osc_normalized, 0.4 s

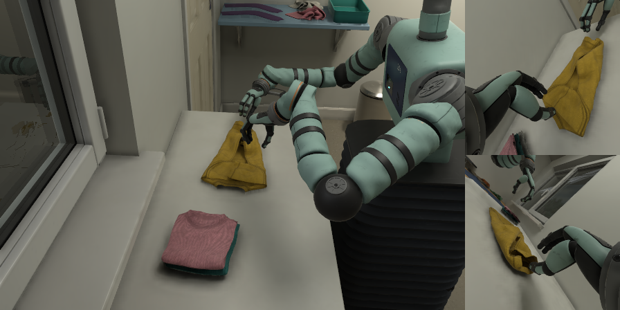R 502 -203 859, 31 59 -75, 35 66 66, 30, tips 12 18 104, 18 61 105, 3 61 105. L 457 79 937, 8 -3 -100, -91 41 -8, 31, tips 12 -18 104, 18 -61 105, 3 -61 105. Base. Camera 451 1002 1542, 7 -81 -58, -100 -9 1

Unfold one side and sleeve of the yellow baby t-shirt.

[0.009, 0.013, -0.031, 0.067, -0.027, 0.027, 0.25, 0.000, 0.000, 0.000, 0.000, 0.000, 0.000, 0.000, 0.000, 0.000, -0.019, -0.173, -0.047, 0.006, 0.011, 0.001, 0.23, 0.000, 0.000, 0.000, 0.000, 0.000, 0.000, 0.000, -0.006, 0.000, 0.000, 0.000, 0.000]
